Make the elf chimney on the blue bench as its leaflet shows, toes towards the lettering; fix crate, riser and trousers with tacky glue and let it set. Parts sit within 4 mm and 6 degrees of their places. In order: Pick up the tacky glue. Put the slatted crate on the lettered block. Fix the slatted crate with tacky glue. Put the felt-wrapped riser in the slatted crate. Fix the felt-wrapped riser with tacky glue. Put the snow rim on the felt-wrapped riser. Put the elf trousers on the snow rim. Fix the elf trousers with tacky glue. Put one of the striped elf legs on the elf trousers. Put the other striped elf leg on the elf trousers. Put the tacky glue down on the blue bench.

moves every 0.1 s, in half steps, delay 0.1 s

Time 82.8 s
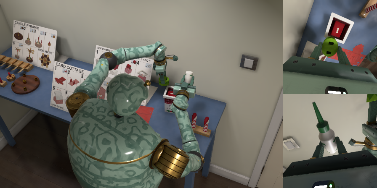C543 R554770565531494595405500531037e548794446 L524791583513599497478500402048e449728554

R562476407e568504417 L550516463500514500500
R562476407e564496415 L535510475501510498500
R562484407e559492409 L518506488
R565494406e553488403 L506500494
R560506410e541488403
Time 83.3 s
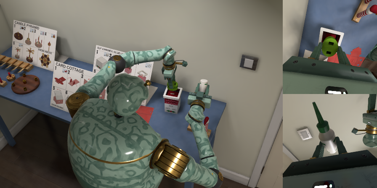C543 R569765543531494595405500531037e565794424 L534794576513599496470500405048e460730550

R554512420501500498500e530488410
R542512439e518488428
R530508457
R514504478
hold
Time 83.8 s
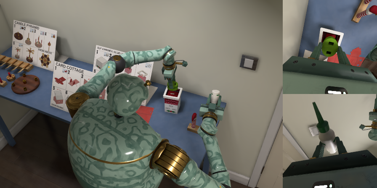C543 R582768524530493595405500531037e573791403 L534794576514599496470500405048e460730550

hold
hold
R501498498
hold
L498498499
hold
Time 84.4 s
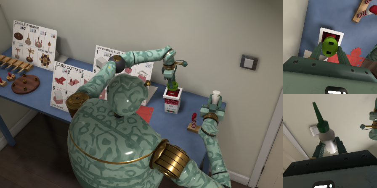C543 R582768524531493595405500531037e573791402 L534794576513599496470500405048e460730550

L497500501
hold
hold
hold
L502512497
L505524496
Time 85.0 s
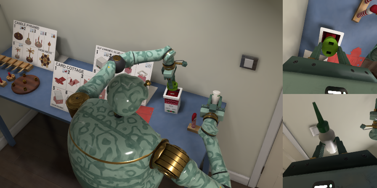C543 R582768524531493595405500531037e573791402 L534794576514599496470500405048e460730550

L505528496
L501524498
L498522499
L498524499
L500524500
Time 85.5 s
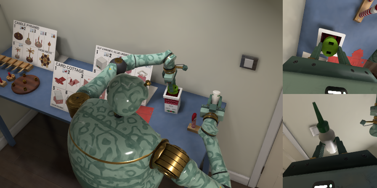C543 R582768524531493595405500531037e573791402 L534801576514599496470500405048e461734549

L500520500
L500514500500502500500
L498512499
hold
hold
